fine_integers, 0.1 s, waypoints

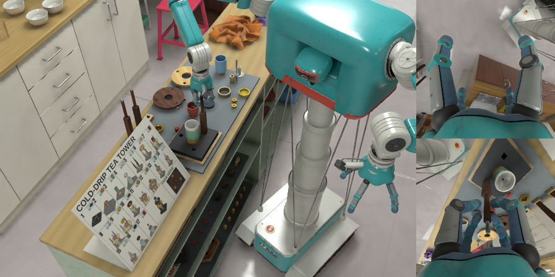R 321 -316 1021, -2 -4 -100, 22 -97 3, 26, tips 0 -19 123, 20 0 123, 0 20 123, -19 0 123. L 405 399 1214, 0 0 -100, 0 -100 0, 126, tips 0 73 123, 73 0 123, 0 -73 123, -73 0 123. Base. Camera 1105 620 2118, -44 -52 -73, -73 69 -5
32100,-31601,102110,30870,3509,-368,2554,0,-1875,12277,1978,0,12261,0,2019,12296,-1932,0,12254,40476,39866,121370,-31414,-15,45,12610,0,7272,12312,7279,0,12309,0,-7277,12310,-7278,0,12309,0,0,0

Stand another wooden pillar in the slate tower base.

32459,-31516,108127,30921,3511,-199,2629,0,-1955,12292,2053,0,12240,0,1995,12304,-2009,0,12231,40544,39859,121304,-31419,1,16,12610,0,7273,12312,7280,0,12308,0,-7277,12310,-7279,0,12308,44,1,-1
